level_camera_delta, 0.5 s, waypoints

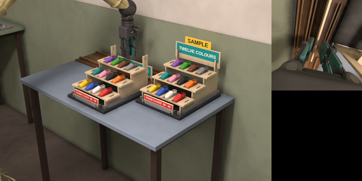R -47 677 1876, 0 100 0, -70 0 -71, 30. Base. Camera 793, -1 43 90, 100 2 0

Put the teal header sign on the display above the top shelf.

R501545499500499499500 B500500500
